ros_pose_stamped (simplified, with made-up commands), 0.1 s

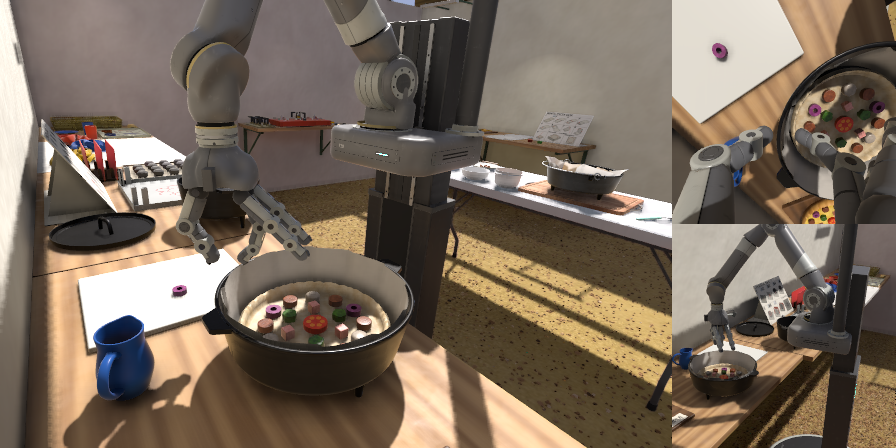R 534 77 168, -2 2 -100, -72 69 3, 29, tips 0 -27 175, 30 125 157, 0 25 178, -30 125 157. Base. Camera 810 601 439, -66 -66 -35, -72 70 5
pose: {position: {x: 0.5335, y: 0.0770, z: 0.1682}, orientation: {x: 0.392, y: -0.920, z: -0.015, w: 0.005}}
gripper: {position: 0.0288}
thumb: {thumb_x: 0.0000, thumb_y: -0.0272, thumb_z: 0.1754}
index: {index_x: 0.0303, index_y: 0.1248, index_z: 0.1567}
middle: {middle_x: 0.0000, middle_y: 0.0250, middle_z: 0.1782}
ring: {ring_x: -0.0303, ring_y: 0.1248, ring_z: 0.1569}
base: {forward: 0.0000, left: 0.0000, turn_left: 0.000}

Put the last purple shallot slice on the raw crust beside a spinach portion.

pose: {position: {x: 0.5384, y: 0.0273, z: 0.1675}, orientation: {x: 0.383, y: -0.924, z: -0.010, w: 0.005}}
thumb: {thumb_x: 0.0000, thumb_y: -0.0270, thumb_z: 0.1753}
index: {index_x: 0.0303, index_y: 0.1243, index_z: 0.1572}
middle: {middle_x: 0.0000, middle_y: 0.0244, middle_z: 0.1782}
ring: {ring_x: -0.0303, ring_y: 0.1249, ring_z: 0.1573}
